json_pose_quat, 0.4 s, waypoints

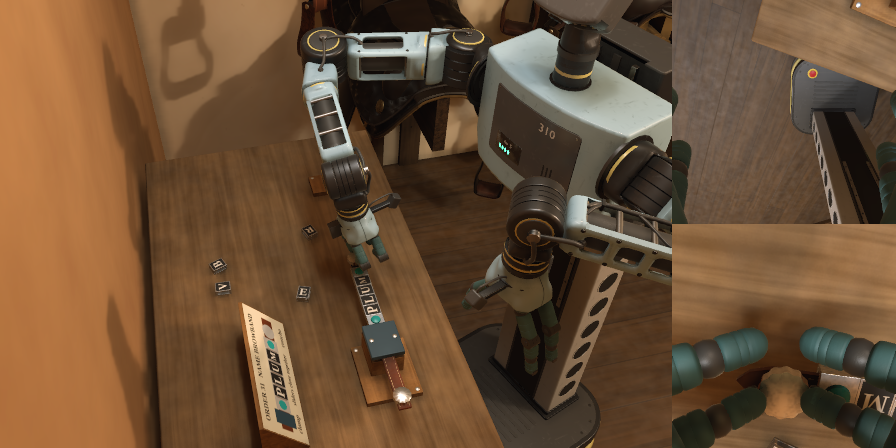R 381 -120 66, -20 4 -98, 18 98 0, 14, tips 19 -15 109, 19 15 109, -19 17 110, -19 -17 110. L 400 261 269, 0 0 -100, 0 -100 0, 112, tips 19 66 131, 19 -66 131, -19 -66 131, -19 66 131. Base. Camera 924 653 1071, -38 -61 -70, -84 54 -1
{"right": {"position": [0.381, -0.120, 0.066], "rotation": [0.102, -0.088, -0.991, -0.009], "gripper": 0.014, "thumb": [0.019, -0.015, 0.109], "index": [0.019, 0.015, 0.109], "middle": [-0.019, 0.017, 0.110], "ring": [-0.019, -0.017, 0.110]}, "left": {"position": [0.400, 0.261, 0.269], "rotation": [0.001, 1.000, 0.000, -0.001], "gripper": 0.112, "thumb": [0.019, 0.066, 0.131], "index": [0.019, -0.066, 0.131], "middle": [-0.019, -0.066, 0.131], "ring": [-0.019, 0.066, 0.131]}, "base": [0.000, 0.000, 0.000]}

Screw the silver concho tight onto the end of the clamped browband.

{"right": {"position": [0.381, -0.120, 0.067], "rotation": [0.104, -0.087, -0.991, -0.010], "gripper": 0.026, "thumb": [0.019, -0.021, 0.109], "index": [0.019, 0.021, 0.109], "middle": [-0.019, 0.015, 0.104], "ring": [-0.019, -0.013, 0.104]}, "left": {"rotation": [0.000, 1.000, 0.001, -0.001]}, "base": [0.000, 0.000, -0.001]}
